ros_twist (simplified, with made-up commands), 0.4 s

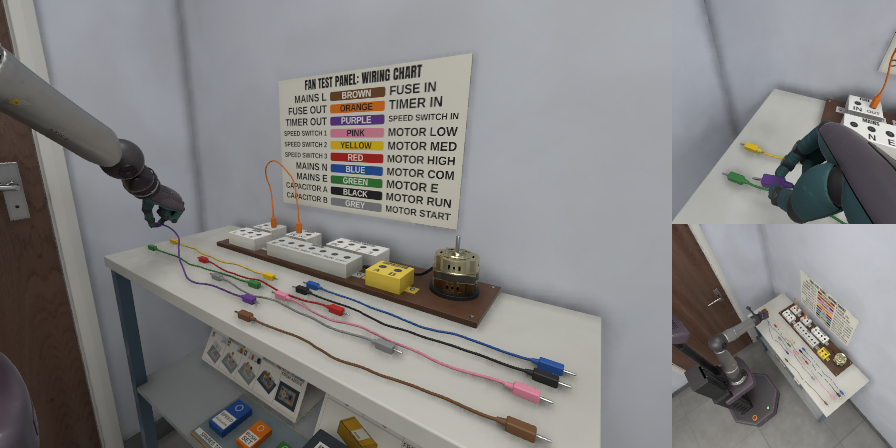R 487 309 96, -3 54 -84, 100 5 0, 1, tips 16 35 124, 17 58 125, 7 45 63, -10 43 56, -22 42 51. Base. Camera 107 -543 302, 77 59 -25, 60 -80 0

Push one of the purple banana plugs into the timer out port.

twist: {linear: {x: 0.117, y: -0.078, z: 0.138}, angular: {x: -0.54, y: -0.02, z: -0.03}}
gripper: {position: 0.000}
thumb: {thumb_x: 0.000, thumb_y: 0.000, thumb_z: 0.000}
index: {index_x: 0.000, index_y: 0.000, index_z: 0.000}
middle: {middle_x: 0.000, middle_y: 0.000, middle_z: 0.000}
ring: {ring_x: 0.000, ring_y: 0.000, ring_z: 0.000}
little: {little_x: 0.000, little_y: 0.000, little_z: 0.000}
cmd_vel: {linear: {x: 0.000, y: 0.000}, angular: {z: 0.000}}
